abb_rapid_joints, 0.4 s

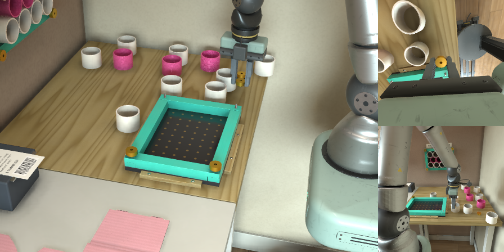R joints 22 13 -14 130 5 37 -124, 341 -211 81, 0 0 -100, -99 10 0, 25. Torso joints 477. Camera 203 1015 747, 18 -81 -55, -97 -23 3
MoveAbsJ [22.4,13.4,-13.7,130.1,5.2,37.3,-124.0], vmax, fine, tool0;
g_MoveTo 25.0;
Set_torso [477.3];

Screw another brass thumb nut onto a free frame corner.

MoveAbsJ [23.4,10.0,-5.4,134.5,1.8,35.7,-151.4], vmax, fine, tool0;
g_MoveTo 0.4;
